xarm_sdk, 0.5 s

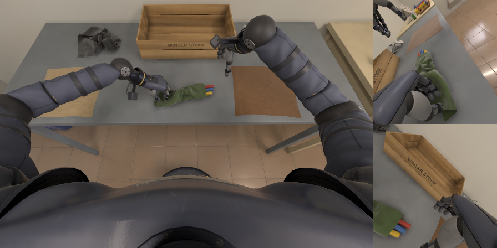R 565 -148 164, 1 0 -100, 99 16 1, 80, tips 15 -1 125, 21 94 125, 4 94 125, -13 94 122, -28 95 107. L 497 115 24, 2 -1 -100, -24 97 -1, 12, tips 15 -33 125, 21 -60 126, 4 -59 124, -13 -61 122, -28 -63 110. Base. Head 0 66. Camera 108 0 596, 41 0 -91, 0 -100 0
right.set_servo_cartesian([565.0, -148.3, 164.0, 179.6, 0.3, 99.2])
right.set_gripper_position(711)
right.move_thumb(15.3, -1.4, 124.5)
right.move_index(21.0, 94.0, 125.4)
right.move_middle(3.9, 94.0, 124.9)
right.move_ring(-12.7, 94.5, 121.8)
right.move_little(-27.7, 95.5, 106.8)
left.set_servo_cartesian([497.2, 115.3, 24.0, -179.4, 1.0, -166.4])
left.set_gripper_position(104)
left.move_thumb(15.0, -32.8, 124.8)
left.move_index(20.8, -60.3, 125.8)
left.move_middle(4.1, -58.8, 124.3)
left.move_ring(-12.9, -61.0, 121.7)
left.move_little(-27.9, -63.1, 109.6)
base.move(0.0, 0.0, 0.0)
head.move(0.1, 65.9)

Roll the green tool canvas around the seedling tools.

right.set_servo_cartesian([566.2, -148.4, 163.3, 179.7, 0.3, 99.2])
right.move_thumb(15.2, -1.5, 124.5)
right.move_index(21.0, 94.1, 125.3)
right.move_middle(3.9, 94.2, 124.9)
right.move_ring(-12.7, 93.8, 121.7)
right.move_little(-27.7, 95.7, 107.0)
left.set_servo_cartesian([495.1, 115.6, 16.4, -179.9, 0.2, -166.6])
left.set_gripper_position(183)
left.move_thumb(15.0, -32.1, 124.7)
left.move_index(20.8, -60.4, 125.9)
left.move_middle(3.2, -76.5, 130.6)
left.move_little(-27.8, -64.0, 109.7)
base.move(-0.1, 0.0, 0.0)
